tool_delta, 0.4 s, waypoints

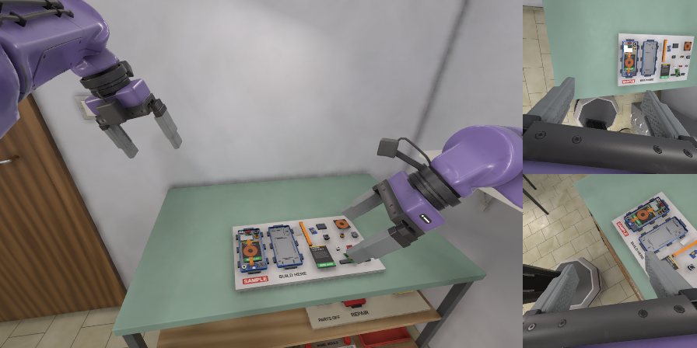R 164 279 292, -63 76 15, 23 0 97, 94. L -226 173 431, 24 94 23, 97 -23 -5, 94. Base. Head 13 29. Camera 557, 0 49 87, 100 0 0

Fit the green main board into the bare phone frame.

R500501501 L501500501500500500500 B533503623
